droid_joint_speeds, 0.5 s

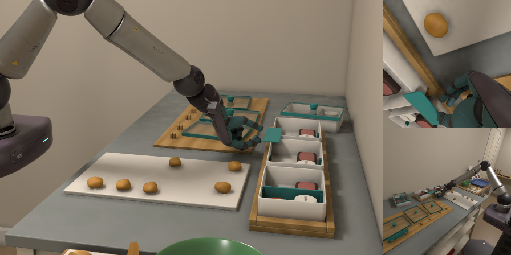R joints 11 49 40 93 -63 11 -141, 680 228 913, 85 50 -18, -21 0 -98, 15, tips 15 32 125, 23 61 125, 6 62 125, -10 40 66, -21 39 59. Torso joints 632. Base. Camera 800 -1045 1322, -21 93 -30, 97 22 0

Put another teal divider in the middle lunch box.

[0.05, 0.14, 0.12, -0.17, 0.04, 0.13, -0.17, 0.85, 0.000, 0.000, 0.000, 0.000, 0.000, 0.000, 0.000, 0.000, 0.000, 0.000, 0.000, 0.000, 0.000, 0.000, 0.000, 0.000, 0.000, 0.000, 0.000]
